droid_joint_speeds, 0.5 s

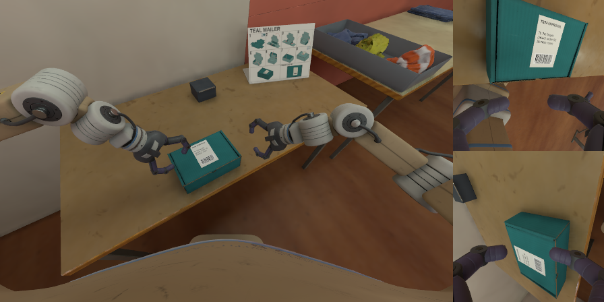R joints 47 33 -51 103 -59 -30 -79, 466 -96 157, 43 53 -73, -76 -23 -61, 49, tips 0 -33 131, 0 33 132. L joints 76 45 -76 124 -70 -11 -66, 361 148 192, 18 -44 -88, 61 -65 45, 44, tips 0 31 130, 0 -30 131. Torso joints 553. Base. Head 0 55. Camera 91 0 631, 57 0 -82, 0 -100 0

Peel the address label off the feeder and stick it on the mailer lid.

done
